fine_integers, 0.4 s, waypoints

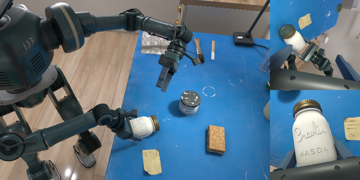R 406 283 791, 19 56 -81, 95 -32 0, 76. L 404 401 983, 39 -73 -56, 27 -50 83, 110. Camera 811 -20 1668, -51 37 -77, 59 81 0
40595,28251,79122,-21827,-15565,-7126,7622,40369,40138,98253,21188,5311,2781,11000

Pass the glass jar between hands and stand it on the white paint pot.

40831,29427,85244,-21279,-14334,-7050,6638,40365,40137,98256,21189,5310,2780,11000
